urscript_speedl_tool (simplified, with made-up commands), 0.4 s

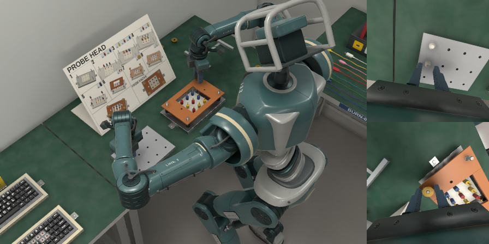R 51 1284 1257, 0 100 -1, 33 0 -94, 33. L -203 1304 881, 0 100 0, 68 0 74, 28. Base. Camera 1357, -1 78 62, 100 1 0

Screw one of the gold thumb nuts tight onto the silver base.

right: speedl(in_tool([0.000, 0.002, 0.001, 0.00, 0.00, -2.08]), a=5)
right: rq_move(179)
left: speedl(in_tool([0.000, 0.000, 0.000, 0.00, 0.00, 0.00]), a=5)
left: rq_move(190)
set_base([0.000, 0.000, 0.000])
